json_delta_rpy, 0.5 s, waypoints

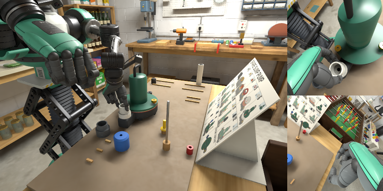R 536 -360 1123, 0 1 -100, 100 7 0, 14, tips 18 26 107, 17 68 108, 7 43 74, -10 41 66, -22 39 60. L 471 -87 924, 30 1 -96, 82 -52 25, 35, tips 15 -22 124, 24 -71 125, 6 -72 125, -10 -40 59, -21 -40 53. Base. Camera 793 -582 1254, -38 82 -43, 91 41 -3

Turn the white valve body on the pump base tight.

{"right": {"position": {"x": -0.3, "y": 0.3, "z": 0.7}, "thumb": {"thumb_x": 0.0, "thumb_y": 0.1, "thumb_z": 0.0}, "index": {"index_x": 0.2, "index_y": -0.2, "index_z": 0.0}, "middle": {"middle_x": 0.0, "middle_y": 0.0, "middle_z": -0.8}, "ring": {"ring_x": -0.1, "ring_y": -0.2, "ring_z": -0.4}, "little": {"little_x": 0.2, "little_y": 0.0, "little_z": 0.0}}, "left": {"position": {"x": -0.2, "y": 1.1, "z": 1.5}, "rotation": {"roll": 0.4, "pitch": 0.0, "yaw": -13.5}, "grip": 0.21, "thumb": {"thumb_x": 2.1, "thumb_y": -21.8, "thumb_z": -6.0}, "index": {"index_x": -1.3, "index_y": 9.9, "index_z": -2.3}, "middle": {"middle_x": -0.5, "middle_y": 10.5, "middle_z": -2.9}, "ring": {"ring_x": 0.1, "ring_y": -2.2, "ring_z": -2.3}, "little": {"little_x": -0.3, "little_y": -1.9, "little_z": -1.6}}}
